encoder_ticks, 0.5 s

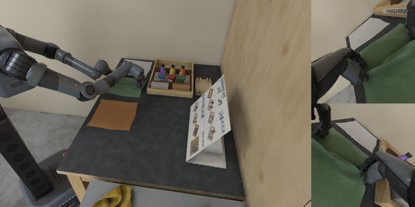R joints 40 22 -20 60 51 -58 -26, 708 -193 835, -1 3 -100, 79 61 1, 0, tips 18 45 121, 25 59 124, 6 56 123, -14 43 56. L joints 56 12 -76 71 22 -88 113, 606 -34 837, 2 -2 -100, -80 -60 0, 27, tips 17 -25 124, 25 -68 124, 6 -68 124, -13 -40 66. Torso joints 703. Base. Camera -30 -1138 1679, 53 55 -64, 73 -69 1
2499,2302,1821,2726,2623,1392,1752,0,18,45,121,25,59,124,6,56,123,-14,43,56,2681,2182,1180,2854,2300,1047,3331,27,17,-25,124,25,-68,124,6,-68,124,-13,-40,66,703,0,0,2048

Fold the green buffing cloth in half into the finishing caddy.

2498,2301,1820,2719,2623,1391,1749,0,20,63,112,24,48,120,6,46,118,-13,43,56,2680,2179,1178,2846,2301,1053,3331,0,20,-53,115,24,-55,121,6,-55,120,-13,-40,62,702,0,0,2048
